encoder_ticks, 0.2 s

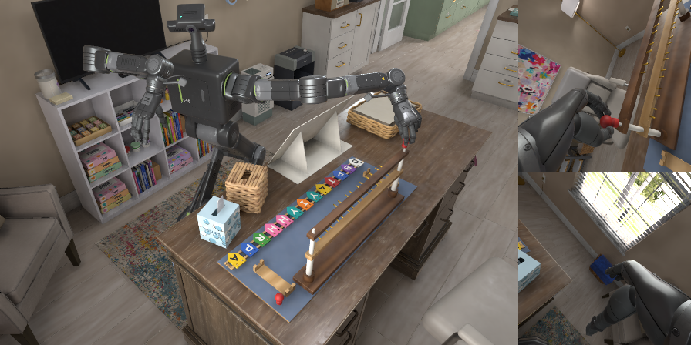R joints 120 7 -86 97 -99 94 -91, 429 76 1149, 0 0 -100, 100 0 0, 96, tips 15 -12 123, 21 106 124, 4 106 125, -13 107 122, -28 104 102. L joints 139 66 57 62 117 84 72, -5 868 1080, -4 30 -95, -84 -53 -13, 20, tips 15 -30 124, 23 -64 126, 6 -66 125, -10 -42 56, -22 -42 51. Torso joints 280. Base. Camera 1261 887 1838, -70 -35 -62, -43 90 -1
3415,2129,1067,3149,920,3114,1012,96,15,-12,123,21,106,124,4,106,125,-13,107,122,-28,104,102,3629,2798,2702,2753,3377,3006,2869,20,15,-30,124,23,-64,126,6,-66,125,-10,-42,56,-22,-42,51,280,0,0,2048

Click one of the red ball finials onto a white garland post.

3415,2129,1067,3149,920,3114,1012,96,15,-12,123,21,106,124,4,106,125,-13,107,122,-28,104,102,3618,2791,2712,2760,3373,2999,2862,5,16,-42,121,22,-57,124,6,-59,123,-10,-42,56,-22,-42,51,280,0,0,2048
